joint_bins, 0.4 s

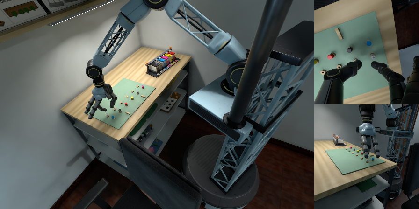R joints -27 49 27 91 -26 44 -25, 572 542 892, 0 6 -100, 1 100 6, 24, tips 0 -25 175, 30 124 157, 0 23 178, -30 125 156. Torso joints 516. Base. Camera -237 684 1606, 60 -38 -70, -61 -79 -9

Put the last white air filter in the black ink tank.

121 133 126 122 127 128 133 41 128 128 128 128 128 128 128 128 128 128 128 128 128 128 128 128
